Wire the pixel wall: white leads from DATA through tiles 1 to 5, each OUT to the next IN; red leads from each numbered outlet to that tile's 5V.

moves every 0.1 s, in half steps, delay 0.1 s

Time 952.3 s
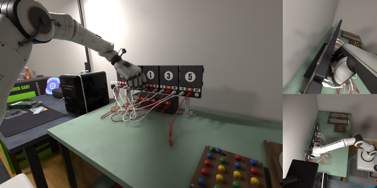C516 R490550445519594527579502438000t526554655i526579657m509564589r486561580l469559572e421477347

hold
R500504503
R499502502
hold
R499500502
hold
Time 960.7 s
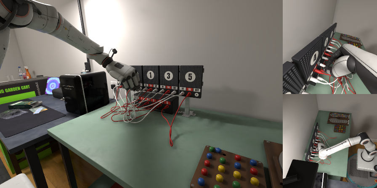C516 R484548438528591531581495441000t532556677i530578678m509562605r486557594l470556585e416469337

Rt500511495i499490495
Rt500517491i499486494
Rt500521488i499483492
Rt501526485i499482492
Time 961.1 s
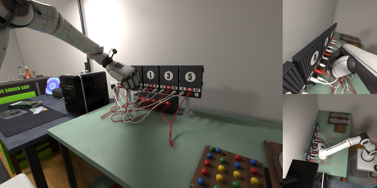C516 R484548438528591531581495441000t531557675i530577677m509562605r486557594l470556585e416469337

Rt501530485
Rt503531486
hold
hold
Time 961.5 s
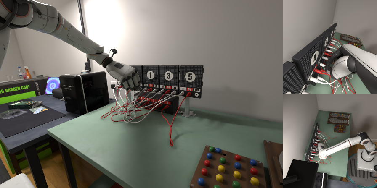C516 R484548438528591531581495441000t532563672i530578677m509562605r486557594l470556585e416469337

Rt506523488i499490495
Rt505522489i499489495
hold
hold
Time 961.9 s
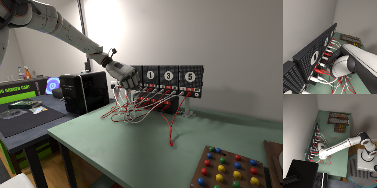C516 R484547438528591531581495442000t535569670i531582678m509562605r486557594l470556585e415469337

hold
hold
hold
hold
hold
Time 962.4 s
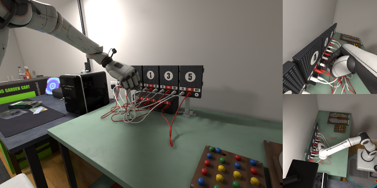C516 R484547438528591532581495442000t535570670i531583678m509562605r486557594l470556585e415469336

hold
hold
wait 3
Rt502514493i499491497
Rt494481507i499500500
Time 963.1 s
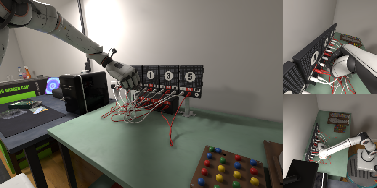C516 R484547438528591532581495442000t535570670i531583678m509562605r486557594l470556585e415469336

hold
hold
Rt495483504
Rt499495501
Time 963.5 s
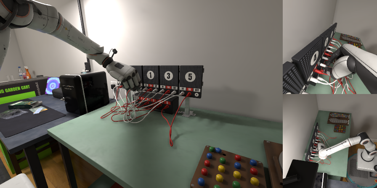C516 R485548438528591531581495441000t530553677i530583678m509562605r486557594l470556585e416469337

Rt501500500
Rt501505499
Rt501503499
Rt500501500
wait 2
R497502500
R497504500
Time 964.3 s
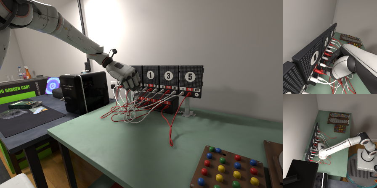C516 R484548438528591531581495441000t529551677i530583678m509562605r486557594l470556585e416469337

hold
R498504499
hold
hold
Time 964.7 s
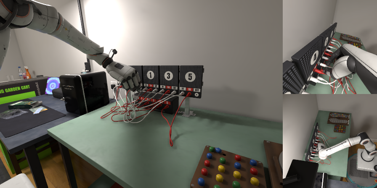C516 R485549438528591531581495441000t529551677i530583678m509562605r486557594l470556585e416469337

hold
Rt500506499i500496500
hold
hold
Rt500503500i500497500
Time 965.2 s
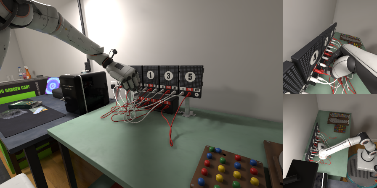C516 R485549438528591531581495441000t529555677i530580678m509562605r486557594l470556585e416469337

Rt501505499i500496499
Rt501506499i500494499
Rt502508498i500493499
Rt502509497i500493498
Rt502509496i500492497
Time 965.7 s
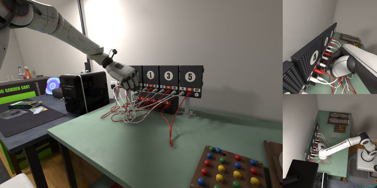C516 R485549438528591531581495441000t530556677i530579679m509562605r486557594l470556585e416469337

Rt502510495i500497498
hold
hold
hold
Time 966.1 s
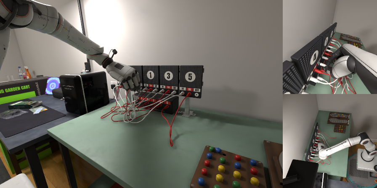C516 R485549438528591531581495441000t531558675i531581679m509562605r486557594l470556585e416469337

Rt497499501i499497499
R497500500t500498502i498487495
Rt501497503
Rt503500502i499489496
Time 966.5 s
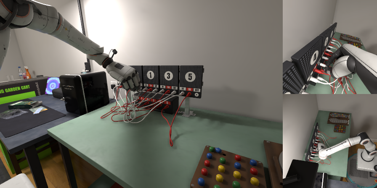C516 R485549438528591531581495441000t529554677i530578678m509562605r486557594l470556585e416469337

Rt503505500i499491497
Rt502511497i499492497
Rt502516493i499491496
hold
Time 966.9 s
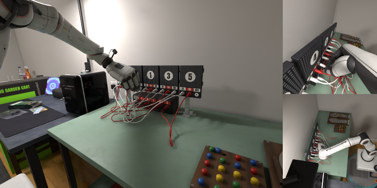C516 R485549438528591531581495441000t531553679i529575677m509562605r486557594l470556585e416469337

Rt500505497
Rt500508497
Rt500512495
Rt500517494
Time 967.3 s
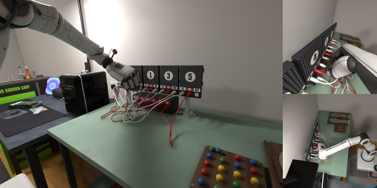C516 R485549438528591531581495441000t531552677i528575676m509562605r486557594l470556585e416469337

Rt499520493
R500500500t501523492
R503500500
hold
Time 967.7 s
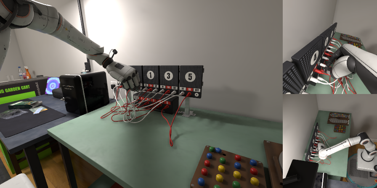C516 R485549438528591531581495441000t530555676i528577677m509562605r486557594l470556585e416470337

R500500500
hold
hold
R499500502
